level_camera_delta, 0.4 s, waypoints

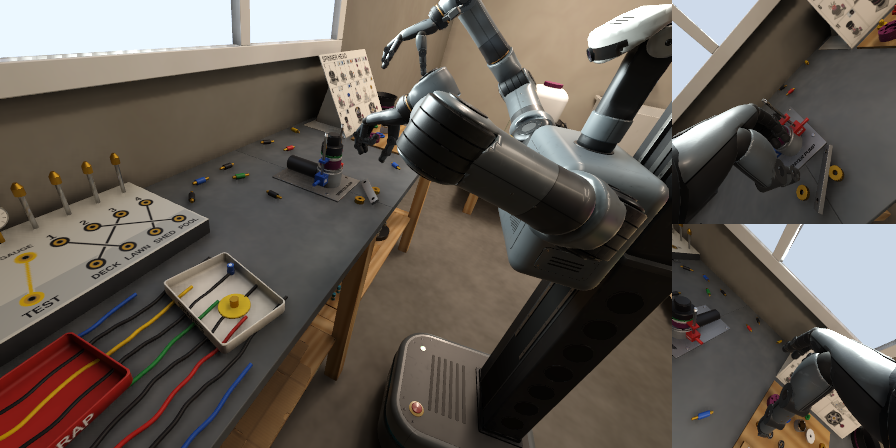R 226 148 1073, 0 100 0, -95 0 31, 96, tips 17 -13 122, 29 106 123, 6 107 125, -18 107 121. L 140 318 805, -10 100 -1, 81 8 -58, 41, tips 17 -18 124, 26 -75 125, 6 -76 125, -13 -40 67. Base. Camera 442, 8 57 82, 99 -13 0

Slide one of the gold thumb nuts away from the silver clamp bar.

R500500500t500500500 L531541513488551518505t500502500i500497500m500498500r500500500 B500500500
